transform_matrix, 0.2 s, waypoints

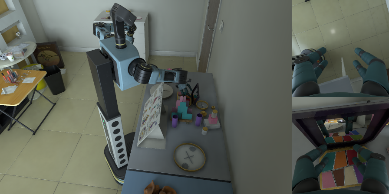R 549 -118 836, 42 -42 -80, -71 -70 -1, 62, tips 19 -39 131, 19 39 131, -19 39 131, -19 -38 131. L 340 580 1022, -18 27 -94, 84 54 -1, 67, tips 19 42 131, 19 -42 131, -19 -41 131, -19 42 131. Base. Camera -358 -1049 1926, 36 66 -66, 87 -50 -3
right matrix: 0.561 -0.712 0.423 0.549 -0.575 -0.703 -0.419 -0.118 0.596 -0.008 -0.803 0.836; gripper: 0.062; thumb: 0.019 -0.039 0.131; index: 0.019 0.039 0.131; middle: -0.019 0.039 0.131; ring: -0.019 -0.038 0.131
left matrix: -0.508 0.842 -0.182 0.340 0.797 0.539 0.272 0.580 0.327 -0.007 -0.945 1.022; gripper: 0.067; thumb: 0.019 0.042 0.131; index: 0.019 -0.042 0.131; middle: -0.019 -0.041 0.131; ring: -0.019 0.042 0.131
base: 0.000 0.000 0.000

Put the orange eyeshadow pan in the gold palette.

right matrix: 0.561 -0.712 0.422 0.549 -0.575 -0.702 -0.420 -0.118 0.596 -0.007 -0.803 0.876; thumb: 0.019 -0.040 0.132; ring: -0.019 -0.039 0.131
left matrix: -0.508 0.842 -0.182 0.340 0.796 0.539 0.273 0.580 0.328 -0.006 -0.945 1.022; middle: -0.019 -0.042 0.131; ring: -0.019 0.041 0.131
